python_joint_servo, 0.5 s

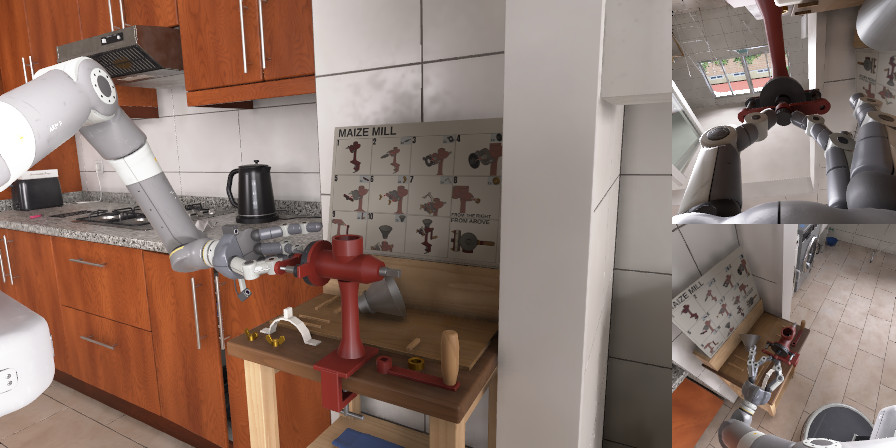R joints -41 60 -13 92 -102 116 32, 599 23 169, 16 -99 4, 97 17 18, 16, tips 0 -21 175, 30 94 177, 0 18 177, -30 94 176. Torso joints 796. Base. Camera 10 -628 389, 73 66 -18, 66 -75 -4
arm.servo_j([-0.714, 1.053, -0.233, 1.609, -1.786, 2.016, 0.552])
arm.gripper.move(0.016)
arm.move_thumb(0.000, -0.021, 0.175)
arm.move_index(0.030, 0.094, 0.177)
arm.move_middle(0.000, 0.018, 0.177)
arm.move_ring(-0.030, 0.094, 0.176)
torso.move(0.796)
base.move(0.000, 0.000, 0.000)

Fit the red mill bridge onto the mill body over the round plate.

arm.servo_j([-0.709, 1.051, -0.234, 1.615, -1.788, 2.009, 0.560])
arm.gripper.move(0.001)
arm.move_thumb(0.000, 0.007, 0.161)
arm.move_middle(0.000, -0.025, 0.152)
